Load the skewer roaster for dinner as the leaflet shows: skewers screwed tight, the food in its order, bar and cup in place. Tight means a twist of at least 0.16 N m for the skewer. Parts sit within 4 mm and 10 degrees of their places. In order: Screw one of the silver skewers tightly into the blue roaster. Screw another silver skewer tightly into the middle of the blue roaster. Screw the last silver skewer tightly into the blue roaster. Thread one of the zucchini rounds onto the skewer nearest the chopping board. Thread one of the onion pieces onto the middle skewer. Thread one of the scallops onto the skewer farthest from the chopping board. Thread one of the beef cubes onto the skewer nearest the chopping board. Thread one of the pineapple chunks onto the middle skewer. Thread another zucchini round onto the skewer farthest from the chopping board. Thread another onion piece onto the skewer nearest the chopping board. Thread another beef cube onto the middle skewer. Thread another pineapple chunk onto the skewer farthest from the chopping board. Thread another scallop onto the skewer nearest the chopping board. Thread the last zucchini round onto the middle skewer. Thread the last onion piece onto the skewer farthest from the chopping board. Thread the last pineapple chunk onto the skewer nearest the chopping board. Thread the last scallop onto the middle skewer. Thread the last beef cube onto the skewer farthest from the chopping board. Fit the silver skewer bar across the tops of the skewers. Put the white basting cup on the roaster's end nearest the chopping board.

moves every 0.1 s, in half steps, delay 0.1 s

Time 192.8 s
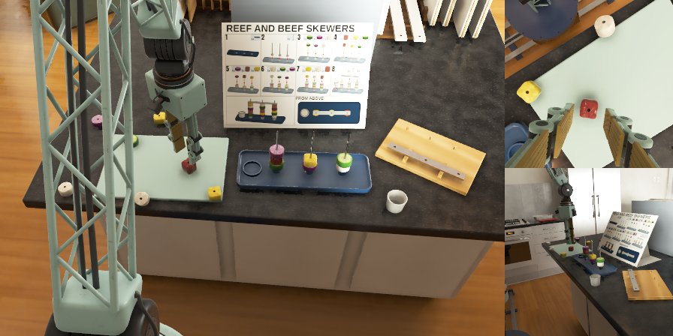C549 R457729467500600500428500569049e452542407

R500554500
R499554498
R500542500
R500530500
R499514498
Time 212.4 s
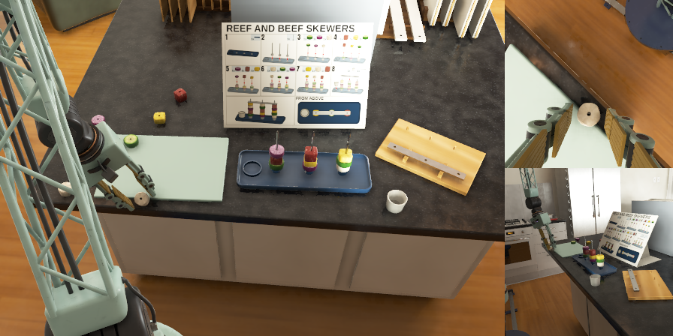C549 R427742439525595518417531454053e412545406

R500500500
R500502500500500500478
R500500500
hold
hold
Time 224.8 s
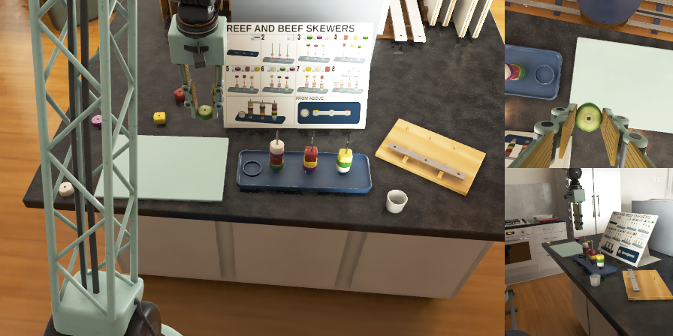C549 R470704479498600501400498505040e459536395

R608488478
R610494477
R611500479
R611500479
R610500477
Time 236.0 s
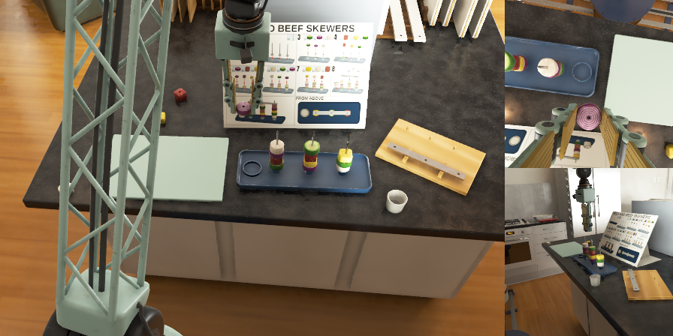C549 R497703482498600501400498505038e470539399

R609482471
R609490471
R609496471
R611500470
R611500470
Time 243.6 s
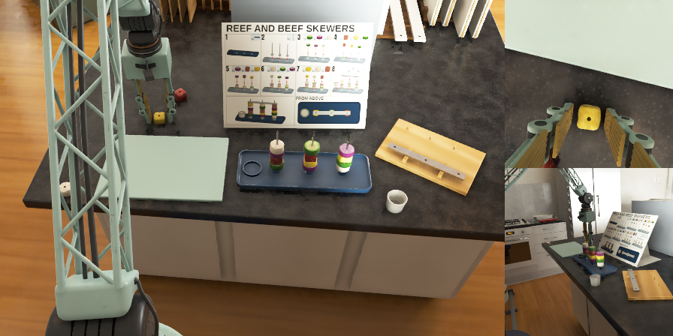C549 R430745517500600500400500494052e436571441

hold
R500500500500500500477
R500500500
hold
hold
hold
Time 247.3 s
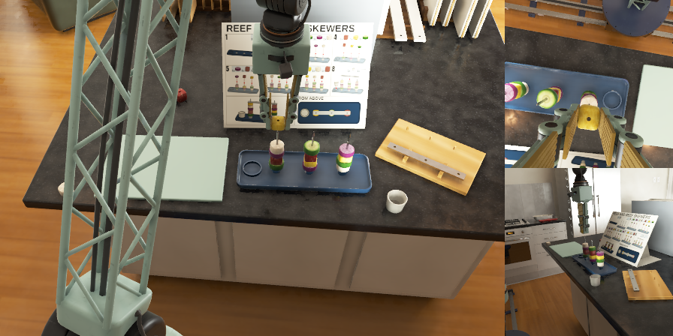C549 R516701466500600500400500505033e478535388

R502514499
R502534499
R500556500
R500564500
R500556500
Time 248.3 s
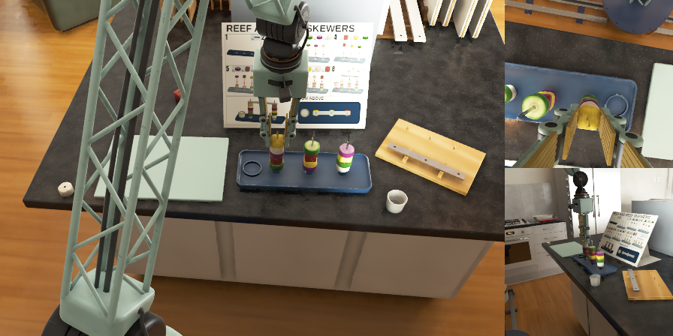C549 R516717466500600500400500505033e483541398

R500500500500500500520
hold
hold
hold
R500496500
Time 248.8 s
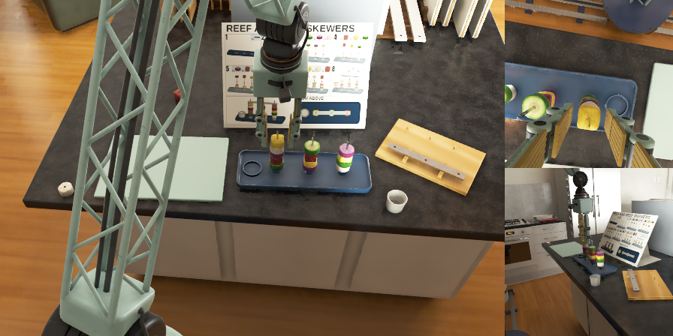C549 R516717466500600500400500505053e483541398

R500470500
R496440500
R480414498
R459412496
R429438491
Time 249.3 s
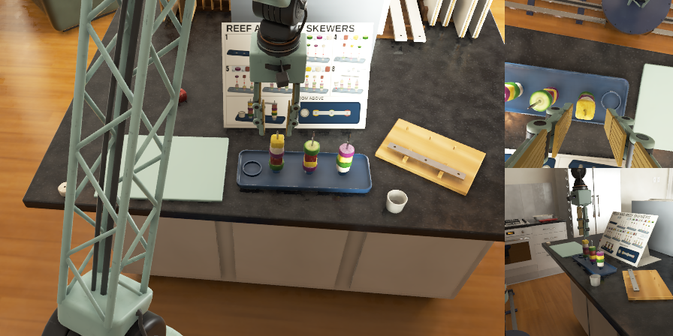C549 R513703465501600501400501505053e479536391

R401474488
R388508487
R387522485
R387528485
R387528485
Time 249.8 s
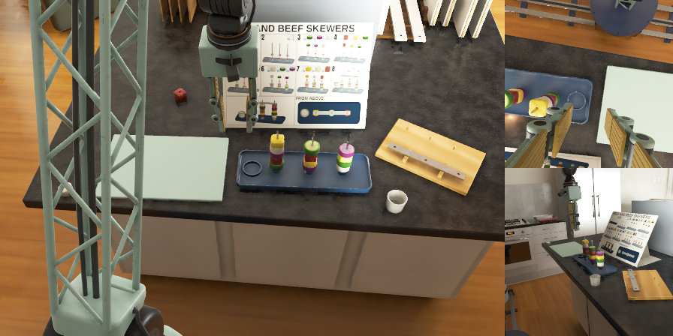C549 R487700462502600501400502505053e464531383

R387528485
R387528485
R388528487
R387528485
R387528485
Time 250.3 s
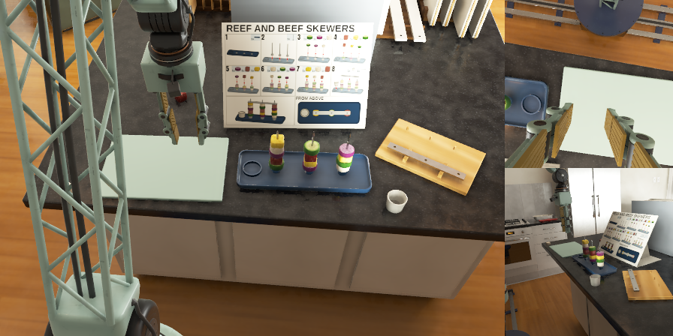C549 R461707459503600500400503505053e451530385

R387528485499498507500
R387528485
R387530485
R387528485
R387528485
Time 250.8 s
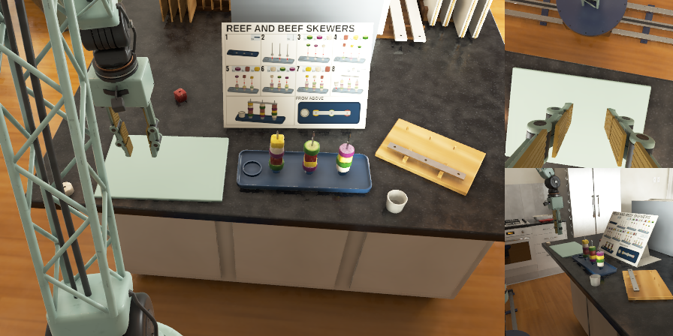C549 R428715455502600500400502505053e437532389

R387528485
R387530485
R387528485
R387528485
R387532485
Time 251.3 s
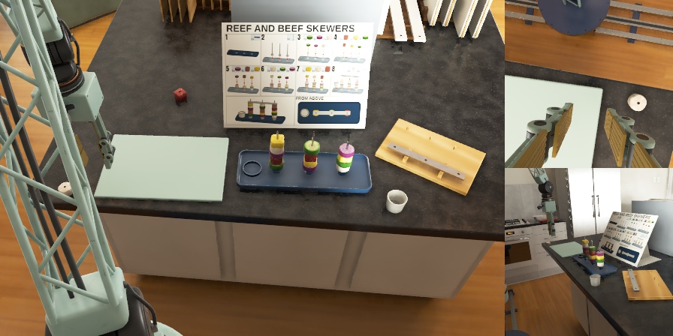C549 R399722452502600500400502505053e420536393

R392536487
R415538489
R440536493
R470524495
R488510498
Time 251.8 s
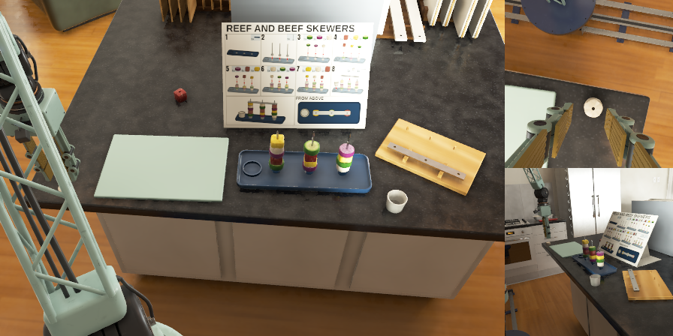C549 R377731449502600500400502504053e403543398

hold
hold
R500518500
R500536500
R498554501
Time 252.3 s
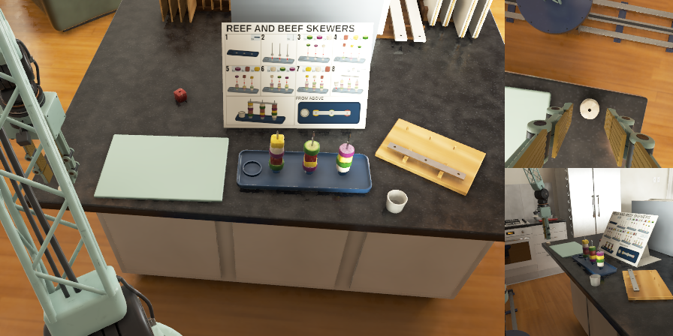C549 R376732449500600500400500504053e403544400

R497554499
R497546499
R500532500
R500514500
hold
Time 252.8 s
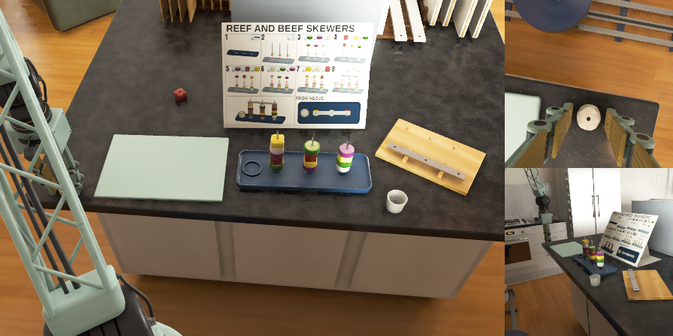C549 R376745449500600500400500504053e398551409

hold
R500500500
R500500500500500500478
R500500500
hold
hold
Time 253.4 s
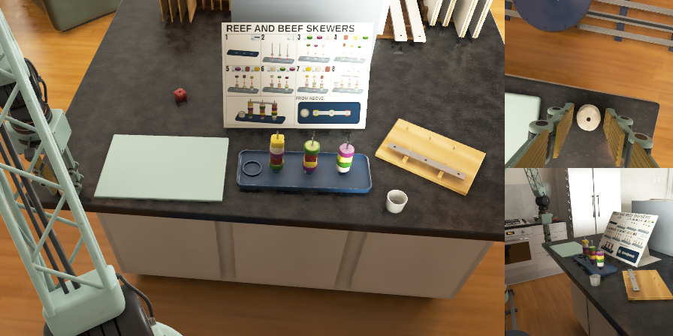C549 R376745449500600500400500504044e397552409

hold
hold
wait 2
R507474501
R519450503
R552444504
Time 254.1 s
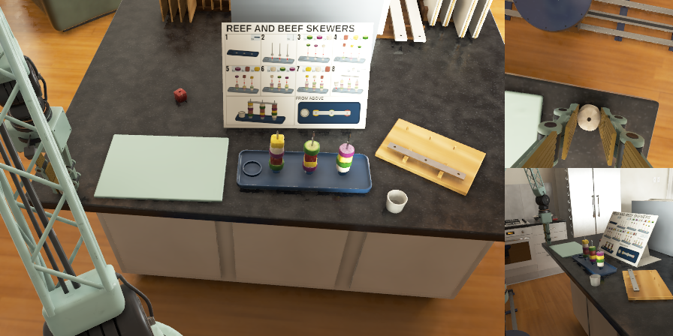C549 R377742449500600500400500504034e398550408

R582458509
R602466509
R606464509
R604466510
R604464510
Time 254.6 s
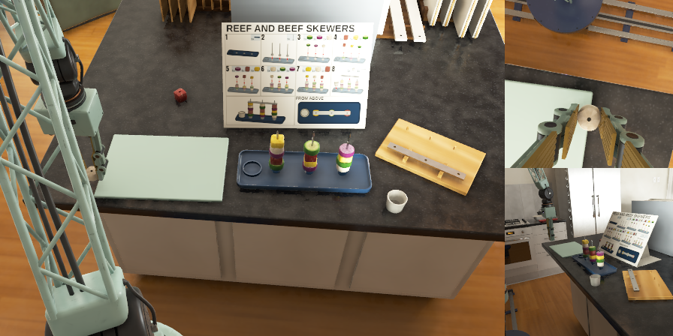C549 R400731451497600500400497504034e417541401

R602464509
R603464508
R604466510
R604466510
R604466510
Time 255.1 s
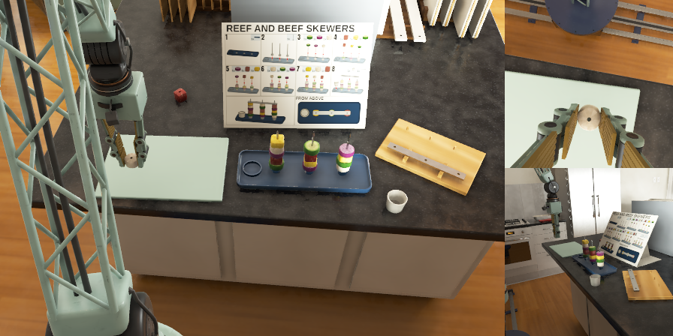C549 R424722454497600500400497504034e435535395

R602464509
R602464511
R605464512
R605466512
R604466510
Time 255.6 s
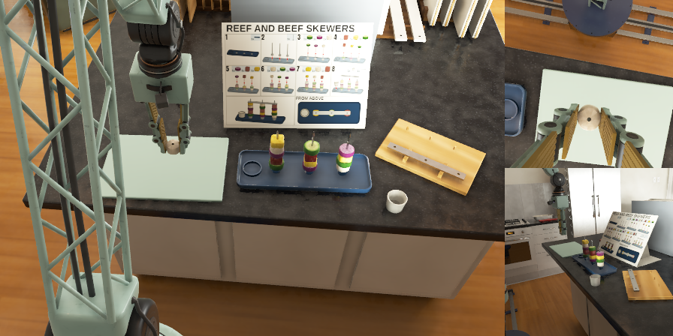C549 R454711456497600500400497504034e449531388

R604466510
R604466510
R605468512
R605472512
R607478511
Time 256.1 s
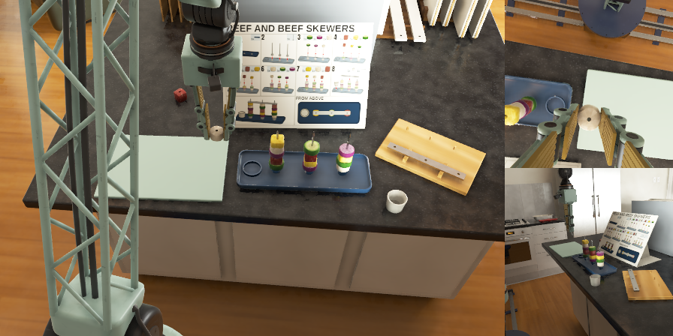C549 R481702459497600500400497504034e461530383

R609484512
R609490512
R609496512
R609500512
R611502511
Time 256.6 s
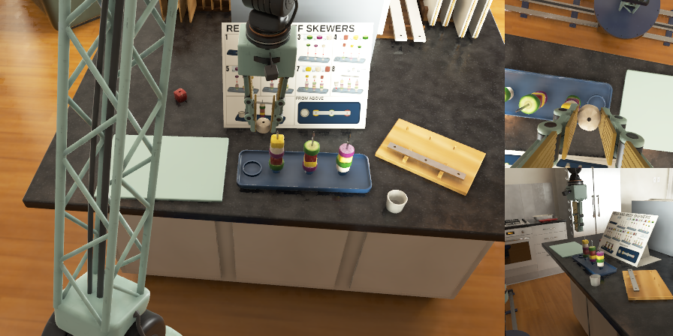C549 R510699462498600500400498504034e474532384

R611502511
R607506511
R586512509
R564516507
R535510505
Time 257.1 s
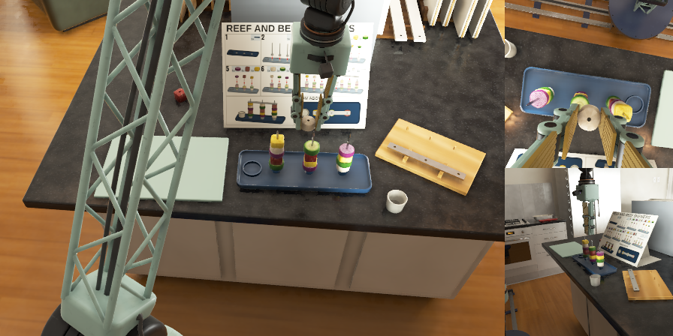C549 R536700464498600500400498504034e488538388

R512504502
hold
hold
R499514503
R499526503
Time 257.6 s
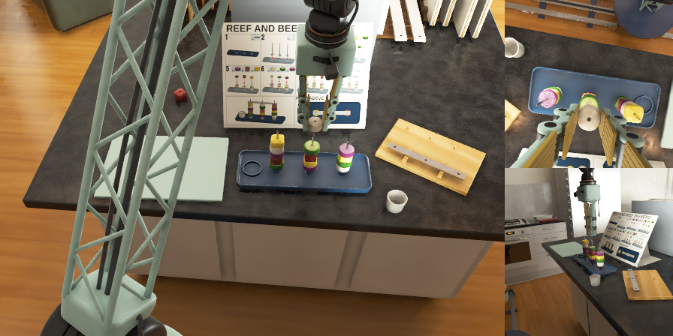C549 R539701464500600500400500504034e490539389

R499536503
R500538500
R500548500
R500556500
R500546500
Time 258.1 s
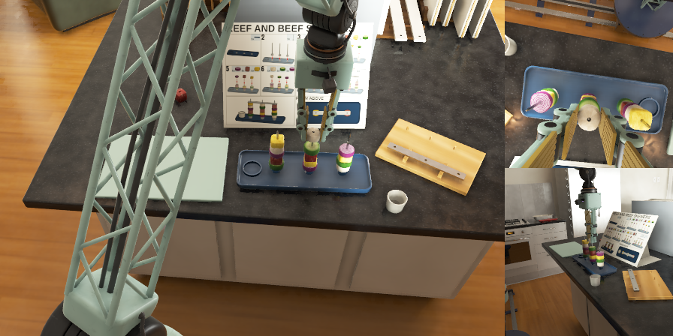C549 R538712465499600499400500504034e493543395

R500532500
R500514500
hold
hold
R500502500500500500515
hold
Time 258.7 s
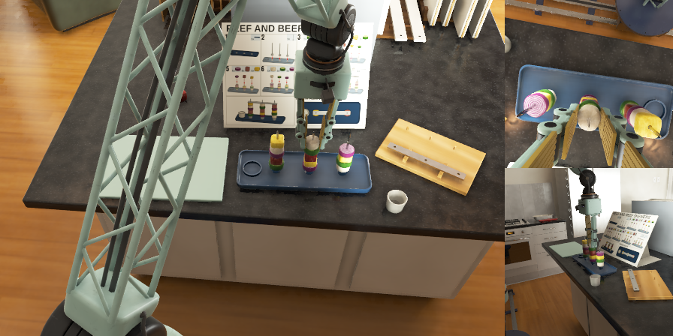C549 R538717465500600500400500504034e495546398

hold
hold
hold
hold
R500484500
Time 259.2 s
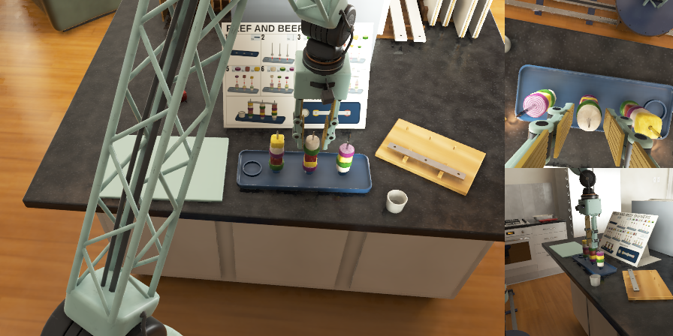C549 R538718465500600500400500504049e495546398

R500458500
R492428501500496500500
R482412508500490500500
R458418520500486500500
R432444533498484501500
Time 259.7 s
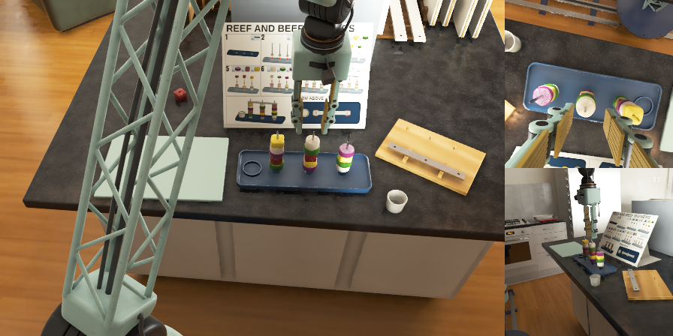C549 R536702466500600501400500500049e490540391

R411478542498482501500
R402506546498482501500
R401518544499482503500
R400522547499484503500
R402522546501484502500
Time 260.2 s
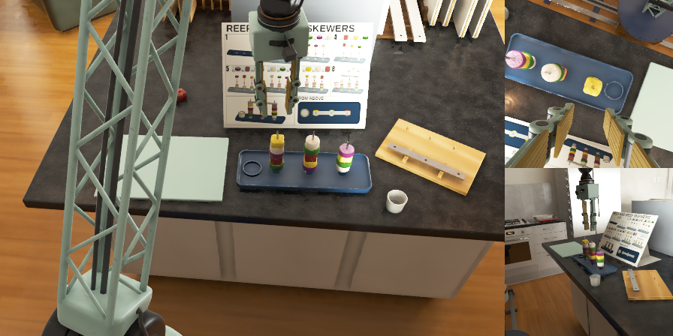C549 R513699477501600499401501484049e478538394

R400522545502482504500
R403524548502482504500
R407524553502484504500
R410524558502484504500
R414524563502484504500
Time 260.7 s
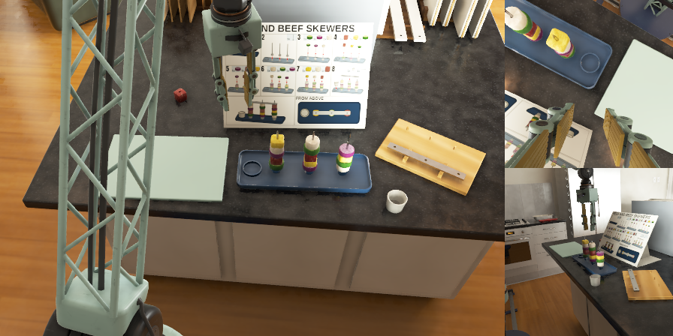C549 R488705490502600499405501470049e467541404

R419524571502482504500
R426522577503482503500
R430522582503484503500
R431524584503484503500
R433524587503484503500
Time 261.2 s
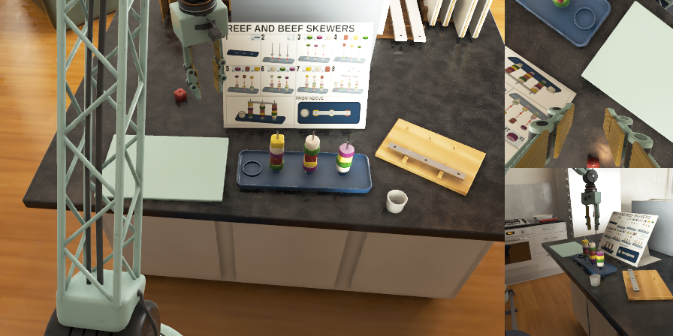C549 R468710510501600499410501455049e457550418

R433524587503482503500
R435526587503482503500
R437530586503484503500
R439540582503484503500
R445556571505484502500
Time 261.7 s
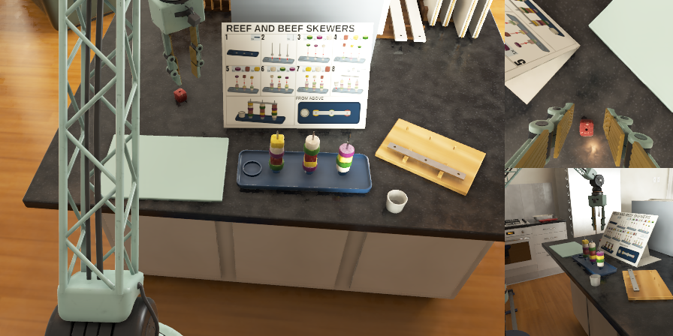C549 R451717532501600498418499442049e448564435

R458568555505486502500
R477568532505490502500
R490548513
R497522503
hold
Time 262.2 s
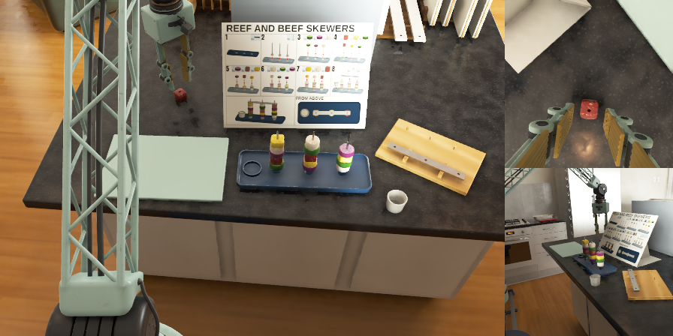C549 R443731542500600499424499435049e444577447

hold
hold
R500520500500498500500
R500538500
R498556501500498500500
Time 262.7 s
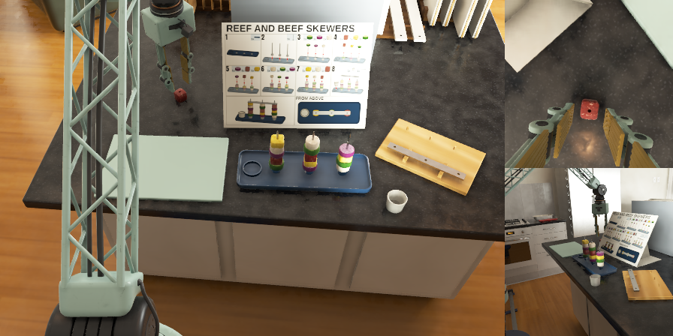C549 R443734542500600500424500434049e444577447

R499556498
R499544498502498499500
R500530500
R500514500
hold
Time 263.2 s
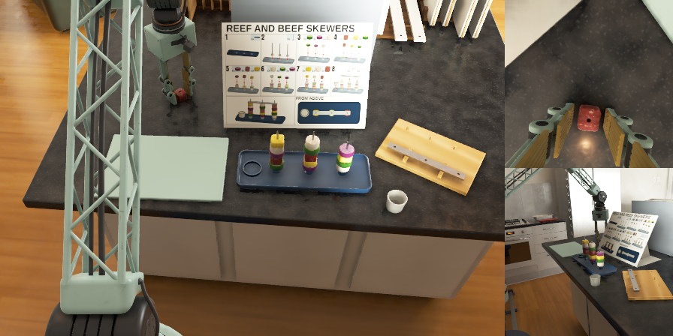C549 R443745542500600500425500434049e444584452

hold
hold
R500500500500500500478
hold
hold
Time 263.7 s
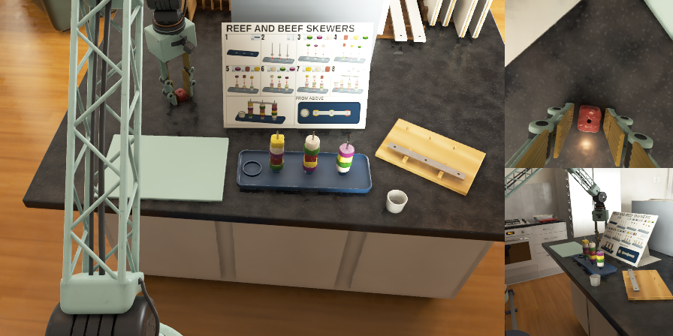C549 R443745542500600500425500434049e444584452

hold
hold
hold
hold
hold
R500470500
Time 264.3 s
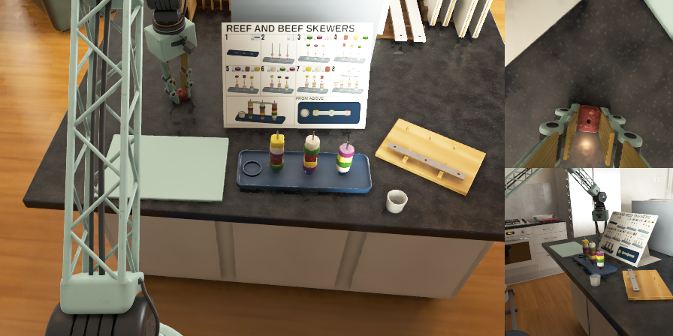C549 R443745542500600500425500434031e444584452

R500436500500502500500
R499404498500508500500
R500394500498512501500
R500388500496514502500
R502386499498514501500
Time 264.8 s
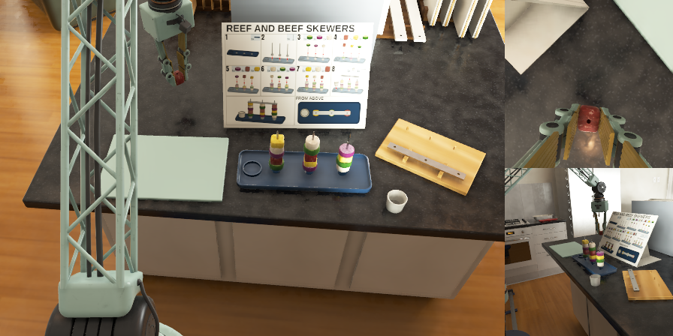C549 R443725542500600501421501438031e444574445

R510388493497514499500
R522394486497514499500
R548414469496516502500
R571440452496516502500
R589468443498514501500
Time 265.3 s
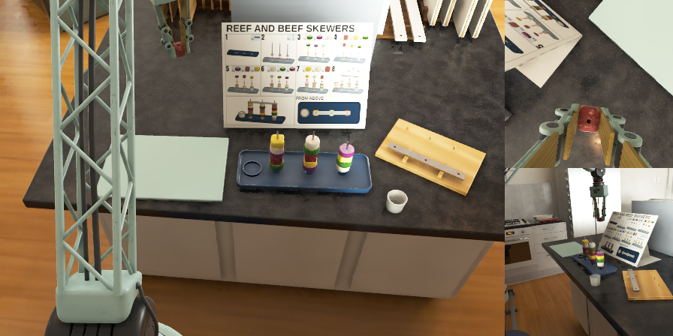C549 R450698537500600501414501450031e446561432

R595486438497514499500
R598500439497514499500
R597502437497514499500
R597500437497514497500
R597500437497514497500
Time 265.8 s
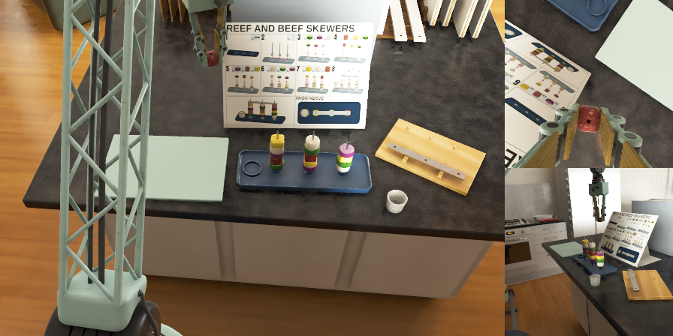C549 R472696522499600502408499460031e459552420

R597500437497514497500
R596502435497514497500
R597500437497516497500
R597500437497516499500
R597502437497514499500
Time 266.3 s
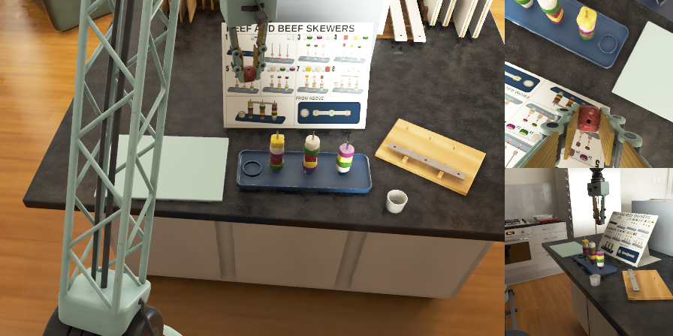C549 R500696504499600501403499474031e471546410

R595502438497514497500
R595500438498514496500
R595502438498514496500
R594500436497514497500
R596502440497514497500
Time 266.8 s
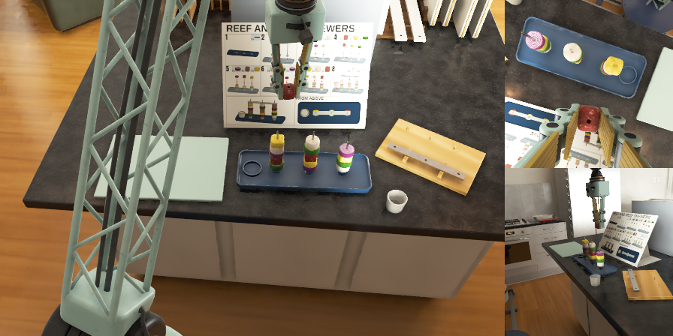C549 R523696488499600501401499486031e483543401

R596500440497514497500
R595502438499514498500
R595502438498514496500
R593504438498514496500
R577508450497512497500
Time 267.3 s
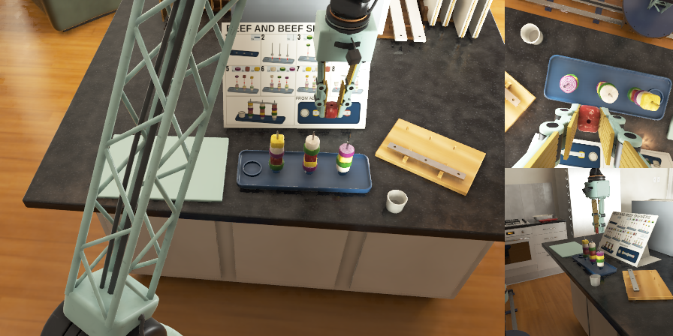C549 R551697470499600501400499500031e495542393

R558514462497508497500
R531510480
hold
R498500501
R497502503499500498500
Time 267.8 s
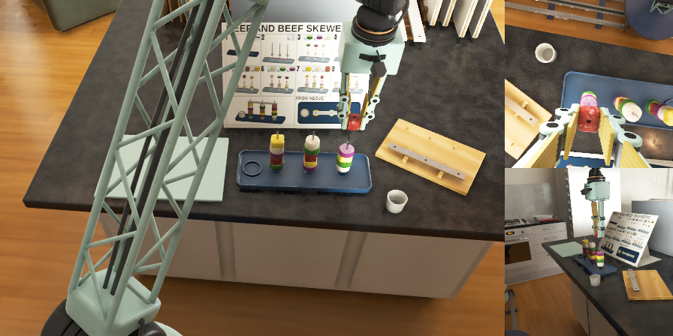C549 R561698463499600500400499505031e502544390

R498504501
R498514501
R500530500
R501540502
R500544500
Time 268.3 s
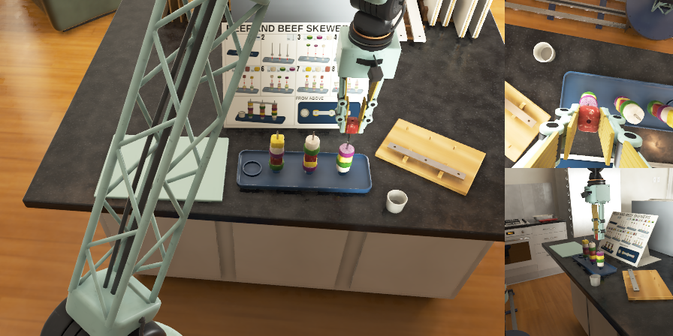C549 R561703464500600500400500505031e502545391

R498556501
R500570500
R500564500
R500542500
R498518501
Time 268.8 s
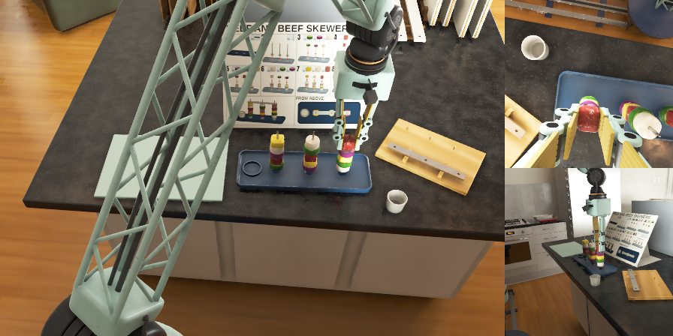C549 R561718464499600499400500505030e508551398

hold
hold
R500502500500500500514
hold
hold
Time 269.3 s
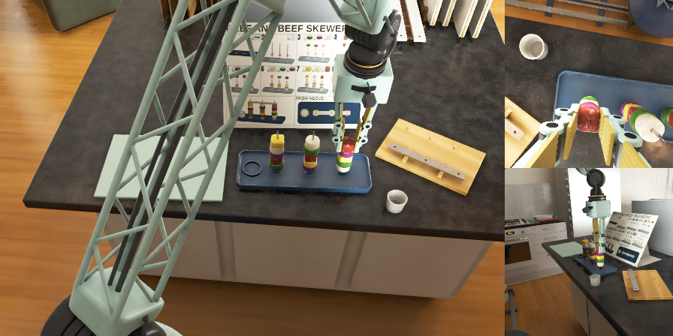C549 R561719464500600500400500505031e508552399

hold
R500484500
R500458500
R504428500500492500500
R513410501500476500500
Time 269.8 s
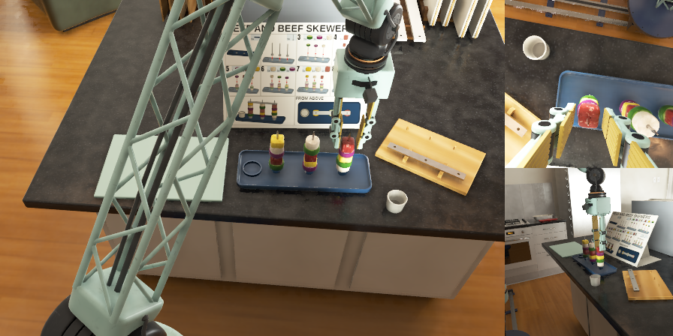C549 R561714464500600500400500504045e507550397

R537422506500462500500
R569454508498456501500
R592496513498454501500
R601528512499454503500
R601542512500454500500
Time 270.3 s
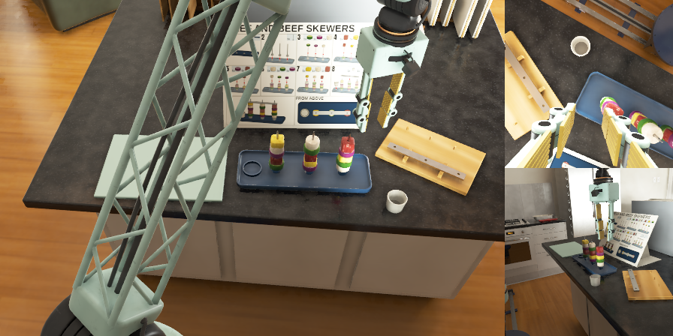C549 R576701466500600500405500468045e509549393

R601550512501454497500
R598550510501454497500
R598552510503454497500
R598554510503454497500
R595554509502454495500
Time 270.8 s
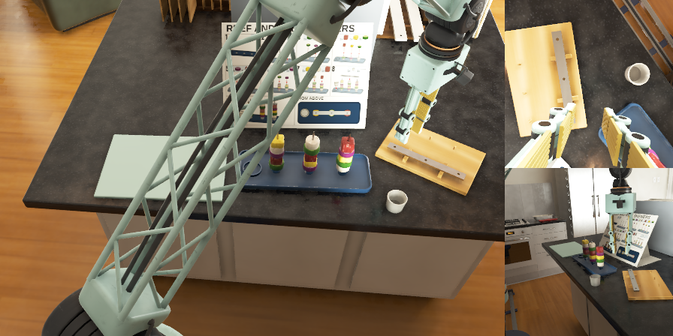C549 R602714468498600499427498432045e529565400

R584554508502462495500
R560552507502476495500
R534538503502490495500
R516520502
hold
